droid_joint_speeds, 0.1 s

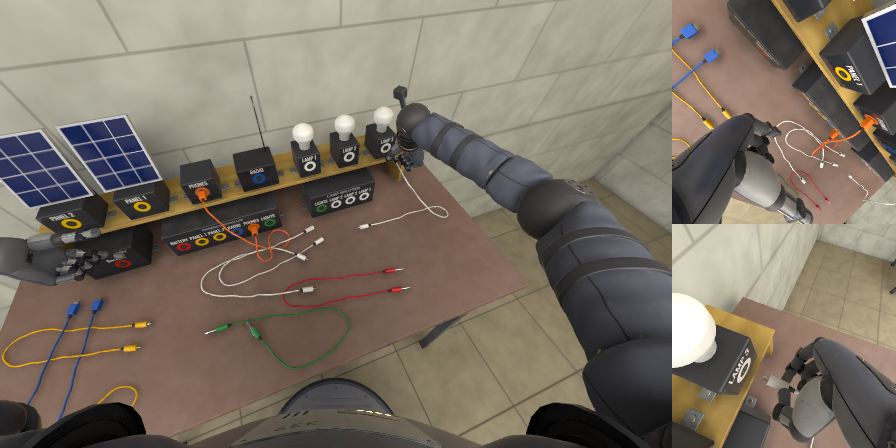R joints 72 21 -75 57 47 -73 119, 743 -170 151, 28 44 -86, 35 -88 -33, 0, tips 16 36 105, 18 56 108, 7 45 62, -10 43 56, -22 42 50. L joints 43 107 -69 102 143 -51 73, 393 445 231, 34 -91 -25, -14 -31 94, 71, tips 15 12 123, 15 -104 124, 6 -44 74, -10 -40 66, -21 -39 60. Torso joints 772. Base. Head 0 53. Camera 125 0 656, 61 0 -80, 0 -100 0

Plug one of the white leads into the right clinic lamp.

[0.00, -0.01, 0.06, -0.08, 0.08, 0.04, -0.11, 1.00, 0.000, 0.000, 0.000, 0.000, 0.000, 0.000, 0.000, 0.000, 0.000, 0.000, 0.000, 0.000, 0.000, 0.000, 0.000, 0.00, 0.01, 0.00, 0.02, 0.00, 0.01, 0.00, 0.26, 0.000, 0.000, 0.000, 0.000, 0.000, 0.000, 0.000, 0.000, 0.000, 0.000, 0.000, 0.000, 0.000, 0.000, 0.000, 0.000, 0.000, 0.000, 0.00, 0.00, 0.00]
